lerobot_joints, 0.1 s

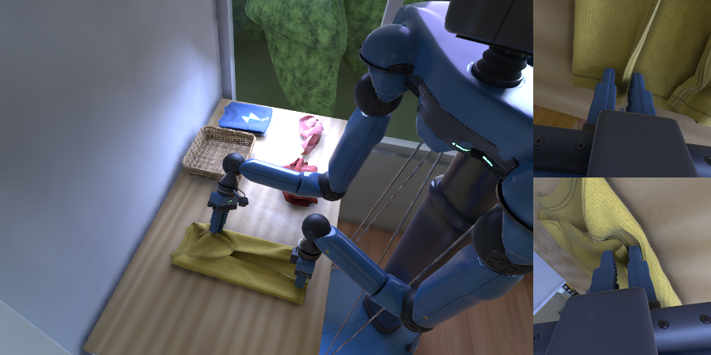R joints 28 2 101 37 -91 37, 503 -286 32, 43 46 -78, -72 -35 -60, 16. L joints -56 -1 112 -14 -113 17, 305 -32 26, 16 16 -97, -55 -81 -22, 17. Torso joints 646. Base. Camera 583 379 1036, -23 -62 -75, -95 32 3
{"right_j1.pos": 27.9, "right_j2.pos": 2.3, "right_j3.pos": 100.9, "right_j4.pos": 37.3, "right_j5.pos": -90.8, "right_j6.pos": 36.6, "right_grip.pos": 17, "left_j1.pos": -56.3, "left_j2.pos": -1.1, "left_j3.pos": 111.5, "left_j4.pos": -14.0, "left_j5.pos": -112.6, "left_j6.pos": 16.7, "left_grip.pos": 18, "t1.pos": 646.4, "forward.pos": 0.0, "left.pos": 0.0, "turn_left.pos": 0.0}

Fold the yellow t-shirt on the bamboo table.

{"right_j1.pos": 30.3, "right_j2.pos": 0.7, "right_j3.pos": 104.0, "right_j4.pos": 36.5, "right_j5.pos": -93.7, "right_j6.pos": 35.4, "right_grip.pos": 21, "left_j1.pos": -54.7, "left_j2.pos": -1.0, "left_j3.pos": 112.9, "left_j4.pos": -7.4, "left_j5.pos": -112.4, "left_j6.pos": 17.5, "left_grip.pos": 21, "t1.pos": 646.4, "forward.pos": 0.0, "left.pos": -0.1, "turn_left.pos": 0.0}
